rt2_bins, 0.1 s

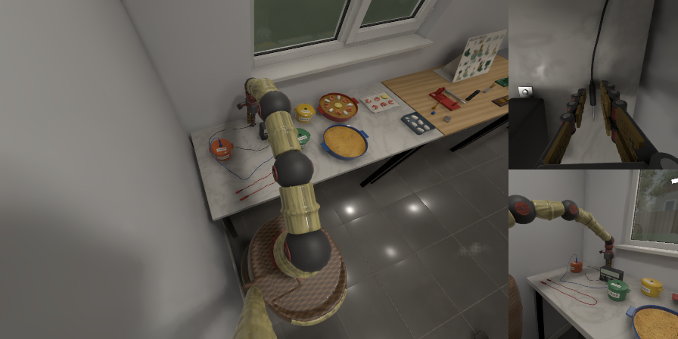R 841 -161 34, 6 0 -100, 100 4 6, 25. Camera 45 163 887, 46 -20 -87, -39 -92 0

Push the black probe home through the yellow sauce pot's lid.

0 128 127 125 128 128 128 206
